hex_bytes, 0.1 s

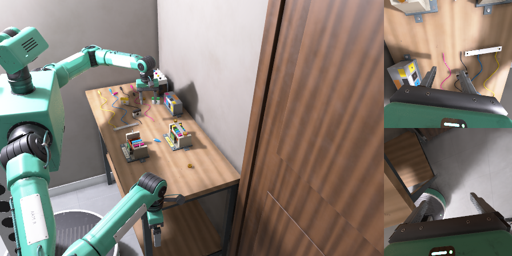R -103 929 716, 0 100 0, 26 0 -97, 110. L -202 843 1450, 1 100 0, -99 1 -16, 58. Base. Camera 961, 2 57 82, 100 -3 0

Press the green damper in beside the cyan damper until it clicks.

8007FC7FE8008008000006BC7BB80B7F27E1848796800800800
